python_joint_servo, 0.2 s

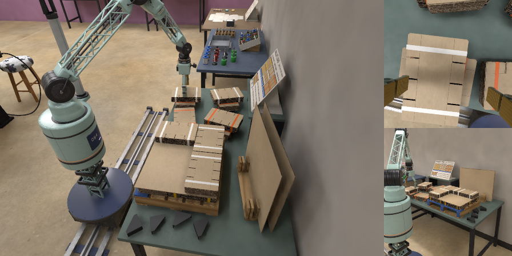R joints -46 50 97 0 33 40, 599 592 150, 0 0 -100, 11 -99 0, 175. Torso joints 160. Base. Camera 941 -961 1055, -15 76 -63, 98 17 -3
arm.servo_j([-0.805, 0.865, 1.692, 0.004, 0.582, 0.695])
arm.gripper.move(0.175)
torso.move(0.160)
base.move(0.000, 0.000, 0.000)

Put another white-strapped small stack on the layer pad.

arm.servo_j([-0.824, 0.880, 1.654, 0.004, 0.606, 0.701])
